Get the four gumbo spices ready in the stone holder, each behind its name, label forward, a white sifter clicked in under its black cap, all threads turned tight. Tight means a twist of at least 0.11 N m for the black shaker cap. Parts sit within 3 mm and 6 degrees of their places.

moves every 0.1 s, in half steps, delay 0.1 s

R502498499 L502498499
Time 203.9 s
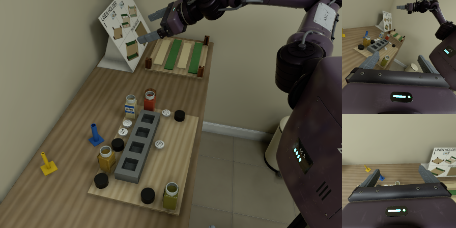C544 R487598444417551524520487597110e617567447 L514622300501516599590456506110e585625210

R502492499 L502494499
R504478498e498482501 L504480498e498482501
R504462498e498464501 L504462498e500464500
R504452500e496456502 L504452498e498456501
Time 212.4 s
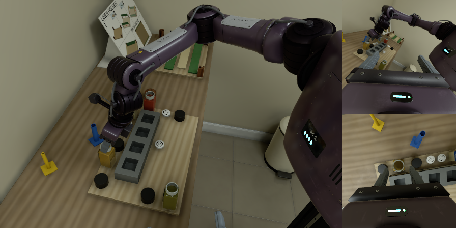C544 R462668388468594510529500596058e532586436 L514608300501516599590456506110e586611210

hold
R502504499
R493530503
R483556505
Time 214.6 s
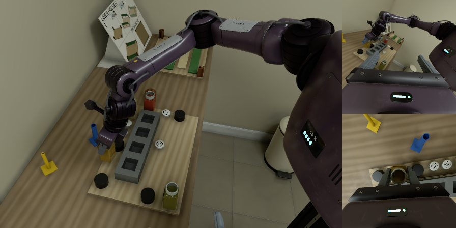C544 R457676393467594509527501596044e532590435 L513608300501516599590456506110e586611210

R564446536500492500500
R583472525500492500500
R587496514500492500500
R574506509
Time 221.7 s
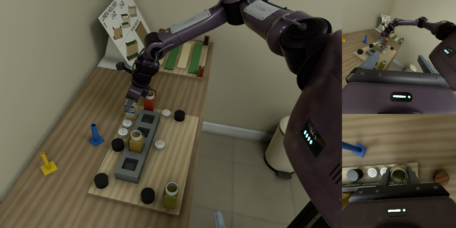C544 R470683450466594507520500598044e558578453 L514608300501516599590456506110e585611210

R501418478499512498500
R503410457496528495500
R503418437495542493500
R502432420494552492500
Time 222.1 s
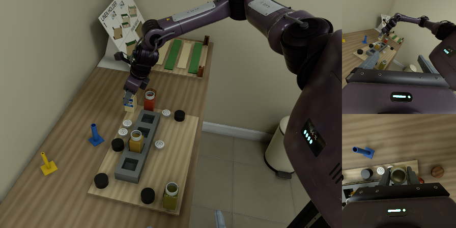C544 R471668445468594508530501596044e561575454 L514608300501516599590456506110e585611210

R500444410496558491500e429512472
R498452405497560493500
R498460411498554495500e419500459
R504474424499544494500e426476460
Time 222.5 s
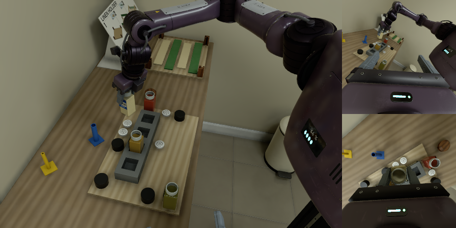C544 R470656427479596516566502575044e549576450 L513608300501516599590456506110e585611210

R502476436501538497500e434452459 Le496498500
R502478440501536497500e437442456 Le496500500
R507482425503544497500e429436437
R512486407504554498500e419438415
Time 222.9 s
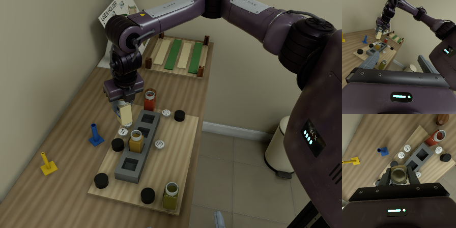C544 R471651412488597521586500552044e535568441 L514608300501516599590456506110e586611210

R522500405507560501500e425454408
R532522409509560500500e432474403
R539552429509558500500e441490406
R536572452510554502500e453502412
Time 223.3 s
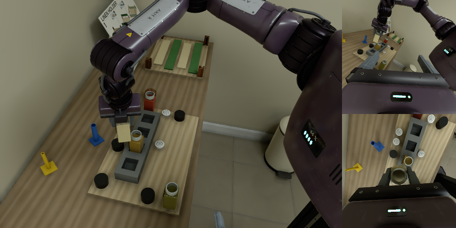C544 R475652392499596529599498511044e520558423 L514608300501516599590456506110e586611210

R526574475508540503500e467524440
R513560490503522503500e480532463
R505536498501510502500e490522482
R504514500
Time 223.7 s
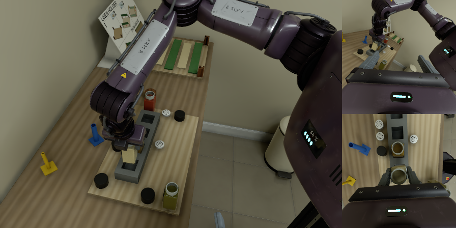C544 R480667385507594534598500481044e512561409 L514608299501516599590456506110e586611210

hold
R503498501
hold
hold
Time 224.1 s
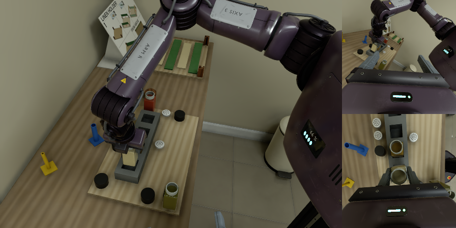C544 R480669385507594534598500480044e512562409 L514608300501516599590456506110e586611210

hold
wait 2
R502498504
hold
hold
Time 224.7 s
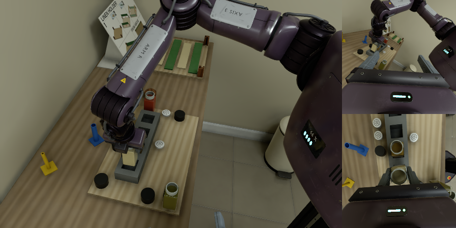C544 R480670385507594534598500480044e512562409 L514608300501516599590456506110e586611210

hold
R503510501
R503522501
R503530501
R502532499
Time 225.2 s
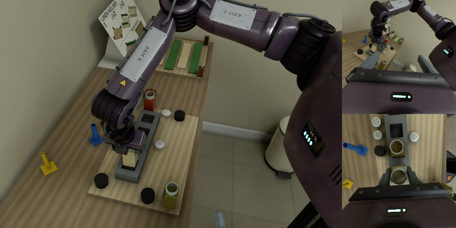C544 R480672385507594534598500480044e512564409 L514608300501516599590456506110e586611210

R503534501
R503532503
R503518503
hold
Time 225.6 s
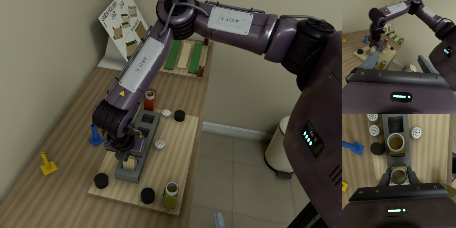C544 R480680385507594534598500480044e511568407 L514608300501516599590456506110e586611210

hold
hold
R503500503500500500514
hold
hold
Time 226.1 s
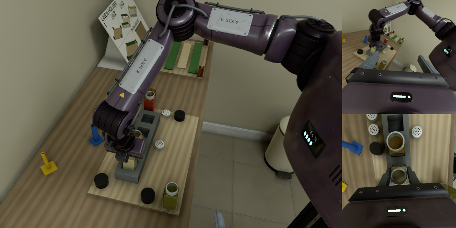C544 R480680385507594534598500480044e511569407 L514608299501516599590456506110e586611210

hold
hold
hold
R502494499500498500500
R501466497497486499500
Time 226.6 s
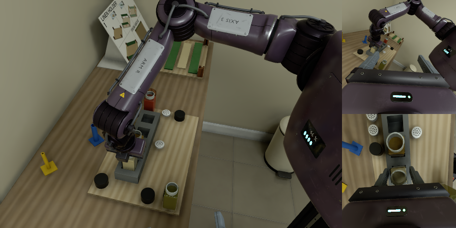C544 R480680385507594534598500480058e511569407 L514608300501516599590456506110e586611210

R499436494492470497500
R500420480489452496500e516444526
R506420465487436495500e516440517
R522442445489430496500
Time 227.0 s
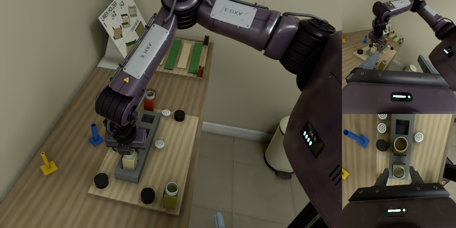C544 R480669383502595530600498502058e513561412 L514608300501516599590456506110e586611210

R540470432490430498500
R555494432493428499500
R568506440495428502500
R578514449497428503500
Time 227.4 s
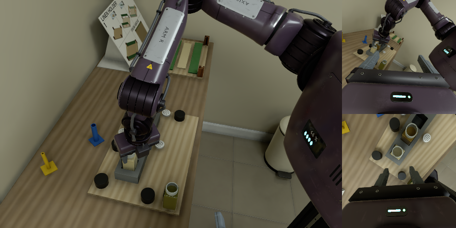C544 R487661369490597521584498554058e516553413 L514608299501516599590456506110e586611210

R580516454500428504500e493516494
R581520456501428506500e489524490
R578520459501434508500e485518470
R567520469503450507500
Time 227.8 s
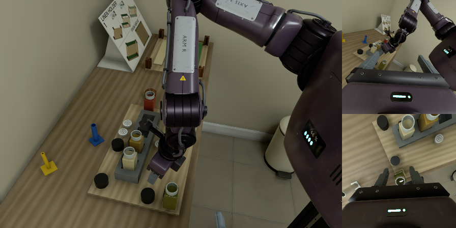C544 R504665358477597511543500590058e514556412 L514608300501516599590456506110e586611210

R553518477502468504500
R531510486501486502500
R512504497
R504502500
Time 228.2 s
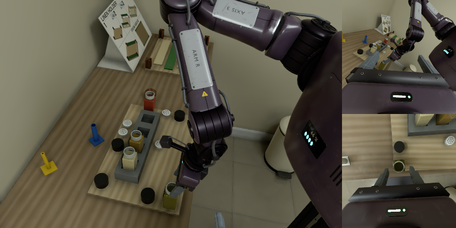C544 R515668353471596505517500598058e511559404 L514608299501516599590456506110e585611210

hold
hold
hold
R491530504e501536517
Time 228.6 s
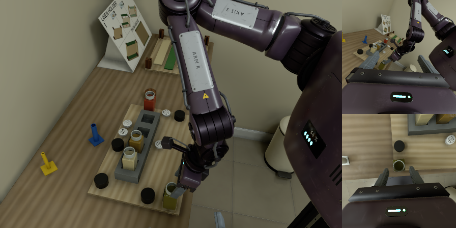C544 R516669353471596505518500598058e511559403 L514608300501516599590456506110e585611210

R483560505e504572529
R482564508e506572528 Le495500502
R485548506e503546516
R495528502
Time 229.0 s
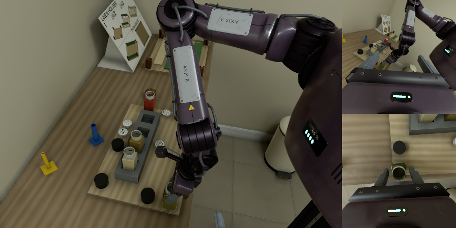C544 R512680354471596506518499598058e511570407 L514609300501516599590456506110e586610210

R499510498
hold
hold
R501498502
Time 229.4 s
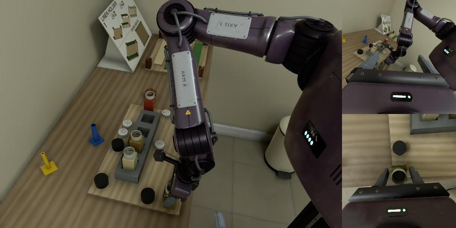C544 R511683353471596506518500598058e511574408 L514608299501516599590456506110e586611210

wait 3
R503498501500500500460
R503500501500500500460
R501500502500500500460
hold
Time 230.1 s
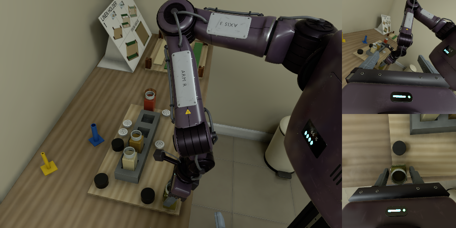C544 R511683353471596505518500598058e511574408 L514608299501516599590456506110e585611210

hold
R503498501498500501460
R503498501498500501490
R503498501500500500490
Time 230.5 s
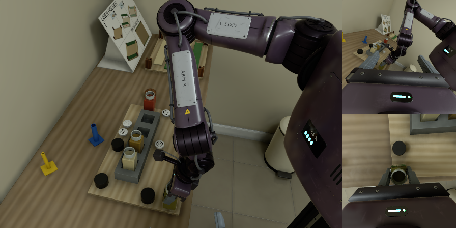C544 R511683354471596505518500598044e512573408 L514608299501516599590456506110e585611210

R497492519500500500490e513504529
R489482550e535498574
R485476581e560496611
R484472599e581490622
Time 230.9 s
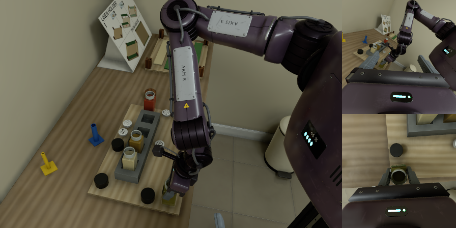C544 R510681358471596505518500598043e515574416 L514608299501516599590456506110e586611210

R482470604500502500500e599494616
R479470603e610496602
R478472604
R477472602
